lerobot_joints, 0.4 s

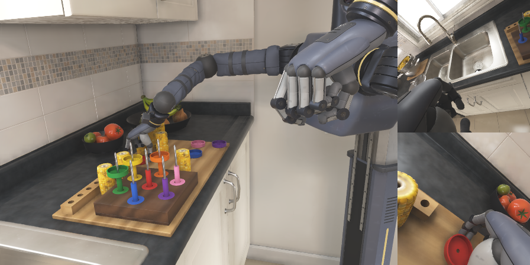R joints 87 40 -103 90 -130 74 -86, 637 -252 30, 0 0 -100, 84 -55 0, 50, tips 15 13 125, 24 78 126, 6 77 126, -10 41 64, -22 39 58. L joints 115 89 -81 108 94 -86 11, 440 440 307, 0 0 -100, -99 17 0, 6, tips 17 -32 106, 18 -63 108, 7 -43 74, -10 -40 66, -22 -39 60. Torso joints 732. Base. Camera 684 791 437, -23 -92 -31, -96 26 -6
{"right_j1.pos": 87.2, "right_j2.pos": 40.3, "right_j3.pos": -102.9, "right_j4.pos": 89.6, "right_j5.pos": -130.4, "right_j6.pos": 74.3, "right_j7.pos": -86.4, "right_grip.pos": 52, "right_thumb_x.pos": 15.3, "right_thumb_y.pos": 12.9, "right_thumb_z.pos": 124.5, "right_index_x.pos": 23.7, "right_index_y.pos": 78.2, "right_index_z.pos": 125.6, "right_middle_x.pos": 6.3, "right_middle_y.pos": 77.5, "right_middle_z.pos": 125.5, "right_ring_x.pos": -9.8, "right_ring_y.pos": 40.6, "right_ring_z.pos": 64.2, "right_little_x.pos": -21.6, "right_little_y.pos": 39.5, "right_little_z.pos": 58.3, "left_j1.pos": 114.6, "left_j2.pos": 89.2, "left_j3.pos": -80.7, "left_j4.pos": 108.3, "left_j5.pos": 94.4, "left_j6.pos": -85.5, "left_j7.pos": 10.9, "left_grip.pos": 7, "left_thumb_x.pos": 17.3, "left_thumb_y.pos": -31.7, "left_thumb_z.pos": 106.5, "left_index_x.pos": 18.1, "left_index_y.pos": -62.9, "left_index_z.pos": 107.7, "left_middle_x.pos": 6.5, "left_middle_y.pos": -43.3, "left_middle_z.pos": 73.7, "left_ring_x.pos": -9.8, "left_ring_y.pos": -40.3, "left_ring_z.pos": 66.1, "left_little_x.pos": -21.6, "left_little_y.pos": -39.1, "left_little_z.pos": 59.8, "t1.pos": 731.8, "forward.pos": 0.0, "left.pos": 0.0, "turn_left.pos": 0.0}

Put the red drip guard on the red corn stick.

{"right_j1.pos": 91.1, "right_j2.pos": 41.2, "right_j3.pos": -101.1, "right_j4.pos": 91.4, "right_j5.pos": -127.1, "right_j6.pos": 77.8, "right_j7.pos": -89.0, "right_grip.pos": 36, "right_thumb_x.pos": 16.4, "right_thumb_y.pos": 25.0, "right_thumb_z.pos": 123.5, "right_index_x.pos": 23.6, "right_index_y.pos": 72.2, "right_index_z.pos": 124.5, "right_middle_x.pos": 6.3, "right_middle_y.pos": 69.5, "right_middle_z.pos": 123.6, "right_ring_x.pos": -9.8, "right_ring_y.pos": 40.5, "right_ring_z.pos": 60.4, "right_little_x.pos": -20.2, "right_little_y.pos": 40.0, "right_little_z.pos": 55.3, "left_j1.pos": 114.6, "left_j2.pos": 89.3, "left_j3.pos": -80.7, "left_j4.pos": 108.3, "left_j5.pos": 94.4, "left_j6.pos": -85.5, "left_j7.pos": 10.9, "left_grip.pos": 7, "left_thumb_x.pos": 17.3, "left_thumb_y.pos": -31.7, "left_thumb_z.pos": 106.4, "left_index_x.pos": 18.3, "left_index_y.pos": -62.4, "left_index_z.pos": 108.1, "left_middle_x.pos": 6.5, "left_middle_y.pos": -43.6, "left_middle_z.pos": 73.3, "left_ring_x.pos": -9.8, "left_ring_y.pos": -40.3, "left_ring_z.pos": 65.7, "left_little_x.pos": -21.8, "left_little_y.pos": -39.6, "left_little_z.pos": 59.1, "t1.pos": 731.9, "forward.pos": 0.1, "left.pos": 0.0, "turn_left.pos": 0.0}
